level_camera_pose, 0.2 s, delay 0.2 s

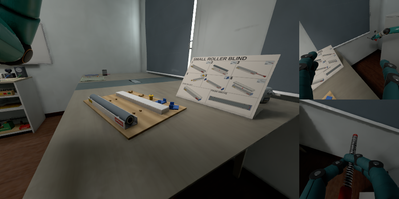R 772 110 -52, 69 57 44, 66 -24 -71, 0, tips 0 -9 145, 12 -2 142, -12 15 147. L 30 -217 291, 96 27 -1, -7 25 -97, 126, tips 0 75 145, 12 -74 147, -12 -74 147. Base. Head 46 19. Camera 236, 0 32 95, 100 0 0
R693528237569557544566476429000t500500500i500500500m500500500 L508446323596527499493525403126t500500500i500500500m500500500 B500500500 E500500

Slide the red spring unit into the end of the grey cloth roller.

R671528246557564551579473445000t500516493i500497498m500477488 L507446323
